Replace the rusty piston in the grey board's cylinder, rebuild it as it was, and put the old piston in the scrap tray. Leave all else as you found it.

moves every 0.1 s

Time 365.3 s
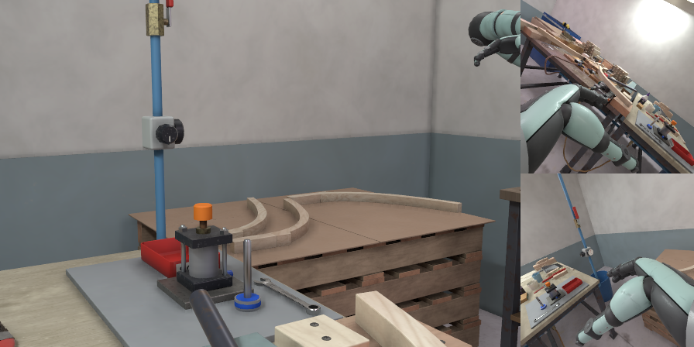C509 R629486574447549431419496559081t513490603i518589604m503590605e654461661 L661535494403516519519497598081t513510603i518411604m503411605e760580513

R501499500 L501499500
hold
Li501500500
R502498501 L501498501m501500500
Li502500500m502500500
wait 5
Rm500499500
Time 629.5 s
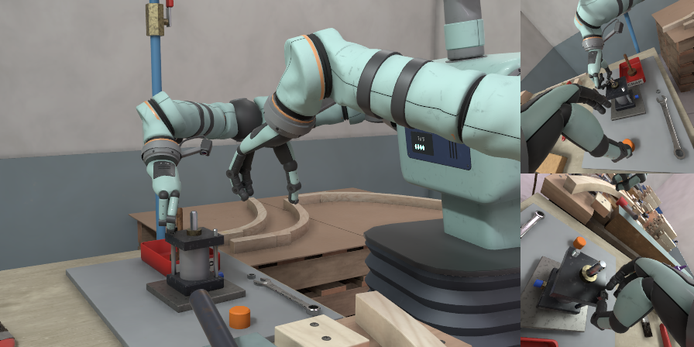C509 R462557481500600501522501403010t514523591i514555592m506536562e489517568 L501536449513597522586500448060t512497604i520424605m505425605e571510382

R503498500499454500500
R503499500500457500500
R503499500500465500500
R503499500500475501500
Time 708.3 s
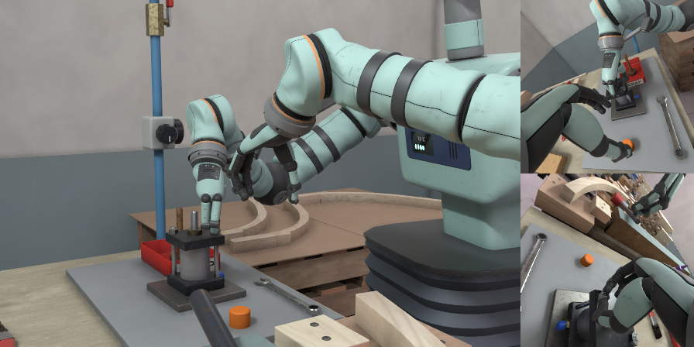C509 R480558477500600501490501401003t514526590i517546592m506537559e505551557 L501536449513597522586500448060t512497604i520424605m505425605e571510382

R501498501500538500500i501490495
R501498501500532501500t501507497i500493496e505506496
R501498501500519501500t501502499i500497499m500500501
Rt500499500i501500500
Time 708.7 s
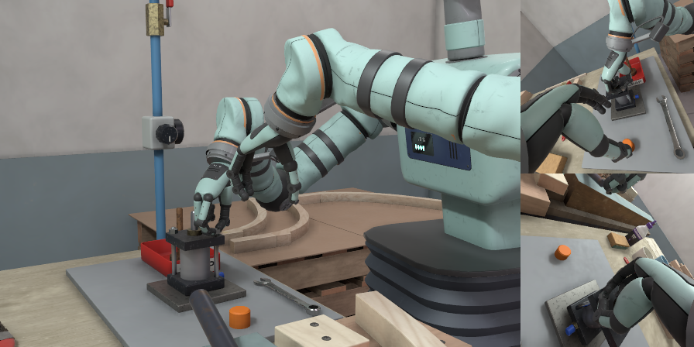C509 R480558477500600500446500416003t513526590i516547592m506537557e507554557 L501536449513597522586500448060t512497604i520424605m505425605e571510382

Rt500498500i501501500
Rt500498499i500502499
R501499501500500500500t500497499i500503499
Rt500495500i499507499m500500501
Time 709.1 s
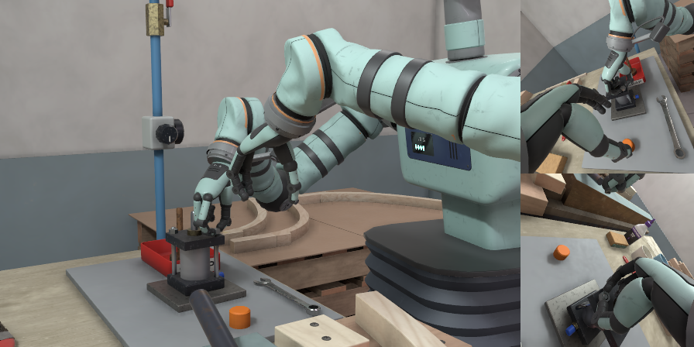C509 R480558477500600500446500416008t513523590i517550592m506537558e507554557 L501536449513597522586500448060t512497604i520424605m505425605e571510382

Ri498507500m500500503
R501498501t501500500
Rt501503500m500500503
R501498501500498500500
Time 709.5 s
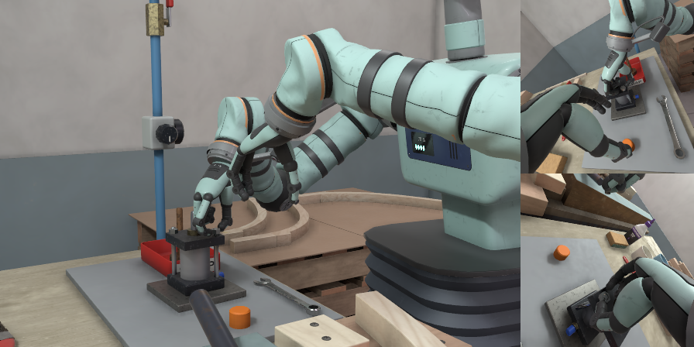C509 R480557477500600500446500416012t514522590i515556592m506537561e507554557 L501536449513597522586500448060t512497604i520424605m505425605e571510382

R501498501500486500500
R501497501500473500500
R501497500499465500500
R501498500499460500500e494491495
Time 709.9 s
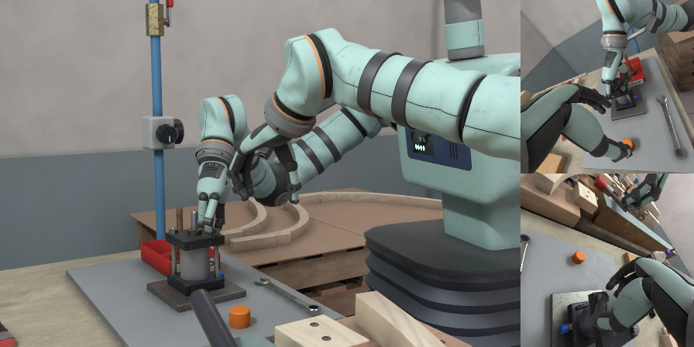C509 R480557477500600500486500401011t514523590i515556592m506537562e505551558 L501536449513597522586500448060t512497604i520424605m505425605e571510382

R501498501500458500500
R502499500500458500500
R501499500499462500500e493485484
R501499501499469500500
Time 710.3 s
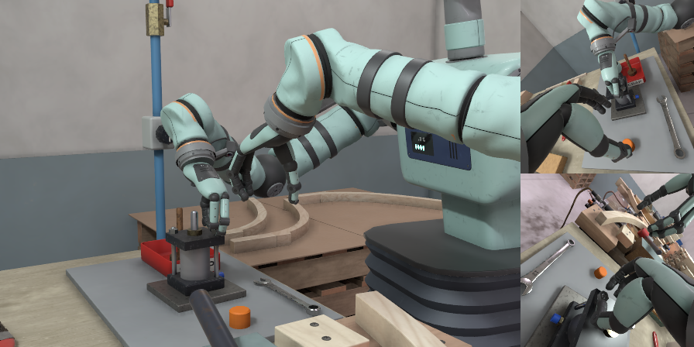C509 R480557476500600500539500408011t514523590i515556592m506537562e501545553 L501536449513597522586500448060t512497604i520424605m505425605e571510382

R502499501500482500500
R502499501500494500500
R501498501500499500500
hold
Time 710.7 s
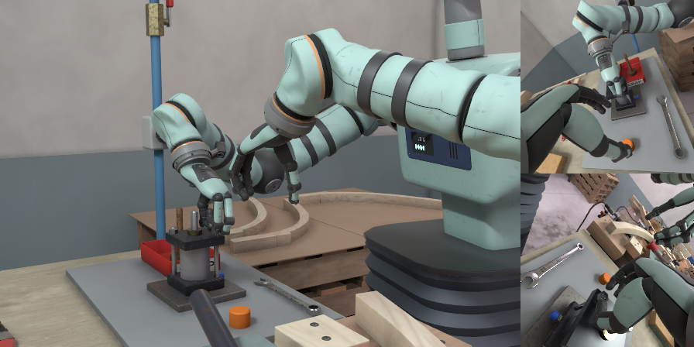C509 R480557476500600500554500416011t514523590i515556592m506537562e500543551 L501536449513597522586500448060t512497604i520424605m505425605e571510382

hold
R500499502500503500500t500502500i500497500
R500499502500506500500t500505500i500495500
R501499501
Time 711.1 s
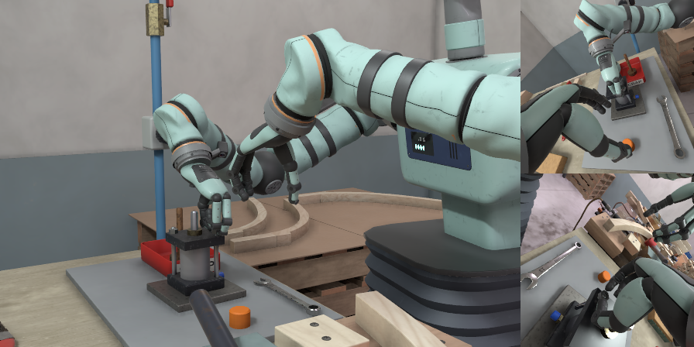C509 R480558477500600500549500413007t514525590i515553592m506537562e500544552 L501536449513597522586500448060t512497604i520424605m505425605e571510382

Rt501502500i501495500
Rt501498500i501495500
Ri501495500
R501498501500501500500t500498500i500495500
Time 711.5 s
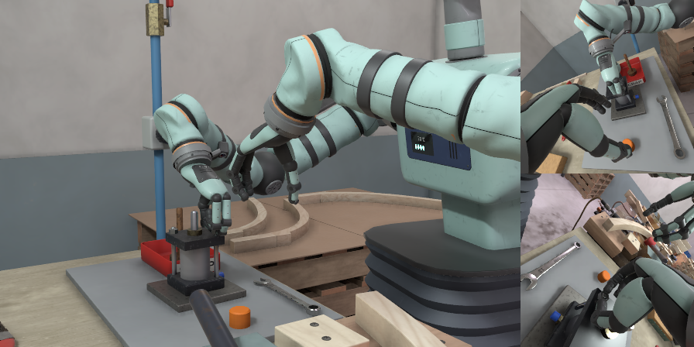C509 R480558476500600500549500413006t515524591i516548592m506537562e500544552 L501536449513597522586500448060t512497604i520424605m505425605e571510382

R501498501500503500500t500502499i500499499
R500499502500513501500t501507498i501496497m500500498
R500499502500525501500t501510496i502493495m500500497e506513509
R500499502500534500500t501508497i501494496
